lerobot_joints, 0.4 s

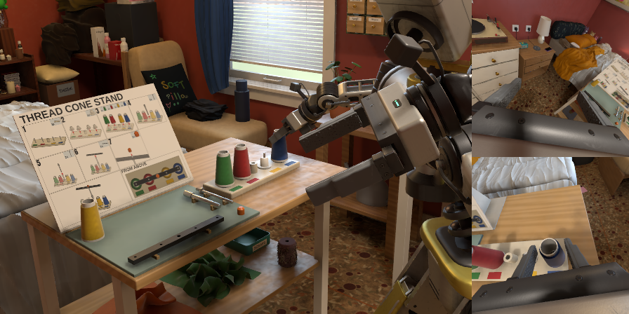R joints 107 132 -116 119 -134 42 38, 282 -607 895, 62 -42 -67, -56 -83 0, 54. L joints -14 65 83 139 -85 96 31, 299 381 1184, 88 -9 -46, -3 -99 12, 110. Torso joints 376. Base. Camera 371 958 1407, 2 -94 -34, -100 -1 -4
{"right_j1.pos": 106.6, "right_j2.pos": 131.9, "right_j3.pos": -115.7, "right_j4.pos": 119.4, "right_j5.pos": -133.7, "right_j6.pos": 42.2, "right_j7.pos": 38.1, "right_grip.pos": 49, "left_j1.pos": -14.5, "left_j2.pos": 65.0, "left_j3.pos": 83.4, "left_j4.pos": 139.4, "left_j5.pos": -85.0, "left_j6.pos": 95.6, "left_j7.pos": 30.7, "left_grip.pos": 100, "t1.pos": 376.4, "forward.pos": 0.0, "left.pos": 0.0, "turn_left.pos": 0.0}

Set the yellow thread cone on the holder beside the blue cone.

{"right_j1.pos": 102.7, "right_j2.pos": 133.6, "right_j3.pos": -105.7, "right_j4.pos": 125.5, "right_j5.pos": -124.8, "right_j6.pos": 46.8, "right_j7.pos": 32.9, "right_grip.pos": 49, "left_j1.pos": -14.5, "left_j2.pos": 64.9, "left_j3.pos": 83.3, "left_j4.pos": 139.5, "left_j5.pos": -85.1, "left_j6.pos": 95.5, "left_j7.pos": 30.6, "left_grip.pos": 100, "t1.pos": 377.2, "forward.pos": 0.0, "left.pos": 0.1, "turn_left.pos": 0.0}
